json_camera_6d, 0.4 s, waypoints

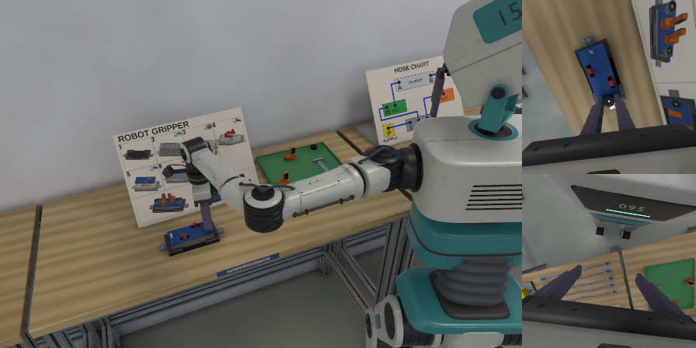R 557 -174 1124, 5 81 59, -100 3 5, 128. L -160 146 1205, 6 81 58, -17 -57 80, 25. Base. Camera 868, -5 -81 -59
{"right": {"position": [0.557, -0.174, 1.124], "rotation": [-0.028, 0.587, -0.809, -0.998, 0.026, 0.054], "gripper": 0.128}, "left": {"position": [-0.160, 0.146, 1.205], "rotation": [-0.984, 0.143, -0.104, -0.168, -0.570, 0.804], "gripper": 0.025}, "base": [0.000, 0.000, 0.000]}

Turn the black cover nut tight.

{"right": {"position": [0.557, -0.174, 1.123], "rotation": [-0.028, 0.587, -0.809, -0.998, 0.027, 0.054], "gripper": 0.128}, "left": {"position": [-0.160, 0.146, 1.206], "rotation": [-0.705, -0.383, 0.597, 0.707, -0.448, 0.548], "gripper": 0.016}, "base": [0.000, 0.000, 0.000]}
